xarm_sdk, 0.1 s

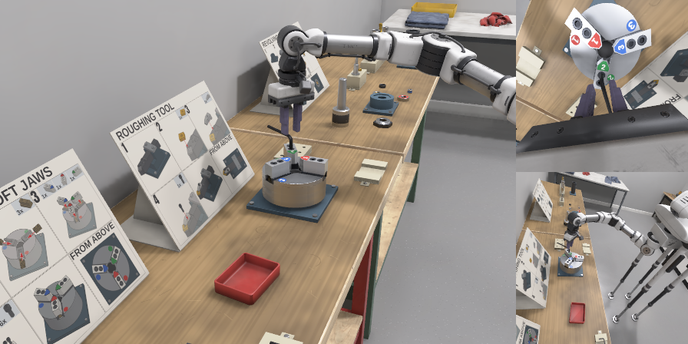R 845 -27 180, 0 0 -100, 55 83 0, 26. Base. Camera 378 1203 688, 37 -82 -43, -91 -41 -1
arm.set_servo_cartesian([844.8, -26.8, 180.4, 179.8, 0.0, 146.6])
arm.set_gripper_position(201)
base.move(0.0, 0.0, 0.0)

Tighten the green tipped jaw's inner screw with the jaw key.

arm.set_servo_cartesian([845.1, -26.8, 175.2, 180.0, -0.4, 146.8])
base.move(0.1, 0.0, 0.0)
